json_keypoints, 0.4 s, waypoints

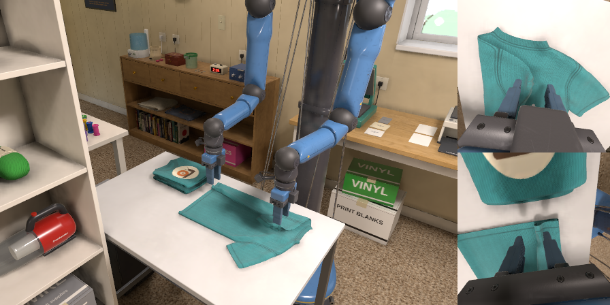R 407 -178 68, 0 0 -100, -100 -6 0, 35. L 456 161 77, 0 0 -100, 100 6 0, 45. Base. Camera 1320 591 823, -70 -54 -47, -61 79 2
{"right": {"points": [406.9, -178.5, 187.8, 434.6, -176.8, 67.9, 379.8, -180.0, 67.7]}, "left": {"points": [456.1, 160.3, 196.9, 487.9, 162.4, 76.8, 423.3, 158.9, 77.1]}, "base": [0.0, 0.0, 0.000]}

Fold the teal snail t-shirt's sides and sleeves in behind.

{"right": {"points": [404.4, -177.5, 144.5, 429.5, -176.0, 24.5, 379.7, -178.9, 24.4]}, "left": {"points": [455.8, 158.2, 146.2, 485.5, 159.2, 26.2, 425.9, 155.9, 26.2]}, "base": [0.1, 0.0, 0.000]}
